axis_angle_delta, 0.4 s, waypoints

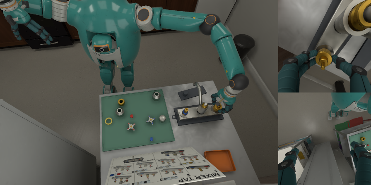R 289 -247 389, 0 0 -100, 0 100 0, 126, tips 0 -75 146, 12 74 147, -12 74 147. L 368 683 77, 1 3 -100, -74 -68 -3, 33, tips 0 25 145, 12 -25 146, -12 -26 146. Base. Camera 795 306 877, -50 -7 -86, -13 99 -1

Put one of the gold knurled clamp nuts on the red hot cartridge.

right position: 0.0 0.0 0.0
left position: 0.1 0.0 -0.1; rotation: -0.04 -0.01 1.00 43.7; gripper: 3.9; thumb: 0.0 0.3 0.0; index: 0.0 -0.3 0.0; middle: 0.0 -0.2 0.0
base: 0.0 0.0 0.0
